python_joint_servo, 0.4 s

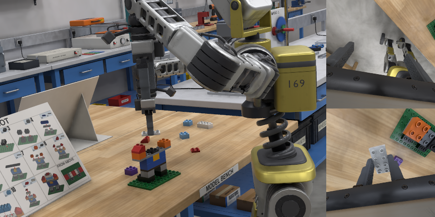R joints 69 57 -73 118 -100 95 52, 385 -224 133, 0 0 -100, -13 99 0, 31. L joints 127 69 -88 117 -59 115 -124, 311 290 380, 0 0 -100, 0 -100 0, 110. Torso joints 477. Base. Camera 144 1558 628, 10 -97 -23, -99 -9 -8
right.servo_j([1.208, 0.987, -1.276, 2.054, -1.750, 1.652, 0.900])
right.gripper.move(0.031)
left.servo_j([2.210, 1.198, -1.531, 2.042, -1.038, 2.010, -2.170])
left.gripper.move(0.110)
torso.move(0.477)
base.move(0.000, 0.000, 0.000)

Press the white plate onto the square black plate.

right.servo_j([1.307, 0.846, -1.283, 2.080, -1.682, 1.729, 0.769])
right.gripper.move(0.000)
left.servo_j([2.209, 1.199, -1.531, 2.043, -1.038, 2.009, -2.170])
